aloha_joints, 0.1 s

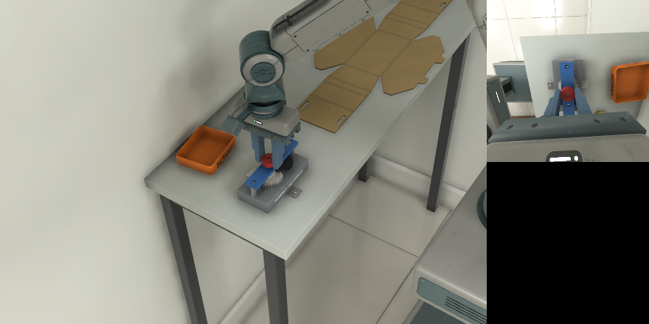R joints -5 21 31 106 -12 56 -54, 464 233 78, 0 1 -100, 100 9 0, 27. Torso joints 371. Camera -96 917 961, 48 -52 -71, -79 -61 -8
[-0.087, 0.365, 0.534, 1.849, -0.213, 0.984, -0.947, 0.24, 0.371]

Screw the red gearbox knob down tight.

[-0.179, 0.347, 0.419, 1.851, -0.163, 0.973, -0.442, 0.00, 0.371]
